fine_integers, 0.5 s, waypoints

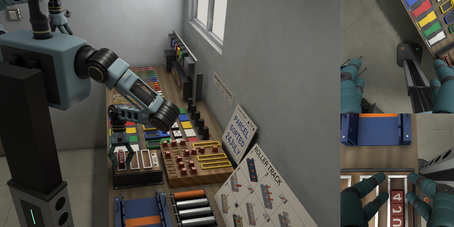R 148 -231 47, -37 -27 -89, -58 82 0, 36, tips 19 -27 132, 19 25 131, -19 23 131, -19 -23 131. L 352 213 464, 0 0 -100, 0 -100 0, 112, tips 19 66 131, 19 -66 131, -19 -66 131, -19 66 131. Base. Camera -768 -871 911, 79 36 -49, 42 -91 2
14818,-23060,4715,8117,-25585,1998,3583,1857,-2667,13178,1857,2536,13069,-1857,2306,13105,-1857,-2302,13120,35218,21330,46404,31411,17,-39,11170,1857,6611,13104,1857,-6607,13105,-1857,-6607,13105,-1857,6615,13101,0,0,0

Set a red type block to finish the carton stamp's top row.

17896,-24937,7715,8119,-25527,1931,3266,1857,-2458,13184,1857,2372,13084,-1857,2387,13077,-1857,-2382,13092,35214,21331,46413,31413,11,-33,11170,1857,6611,13104,1857,-6607,13105,-1857,-6607,13105,-1857,6615,13101,10,-10,8
